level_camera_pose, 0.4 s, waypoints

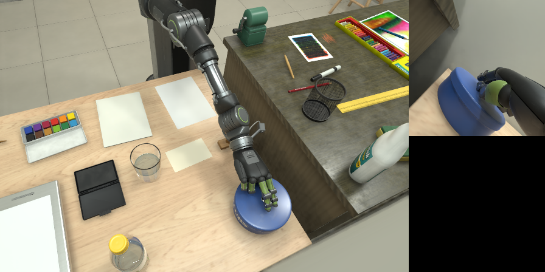R 198 649 261, 15 83 -53, 29 -55 -78, 14, tips 26 76 96, 29 105 108, 8 107 112, -12 47 55, -25 46 51. Camera 688, 6 82 56, 100 -8 0
R549662315515583447529445422014t500500500i500500500m500500500r500500500l500500500

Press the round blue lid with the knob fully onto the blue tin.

R549663315514585449529447420028t497486510i500500501m500499499r500499501l499500500
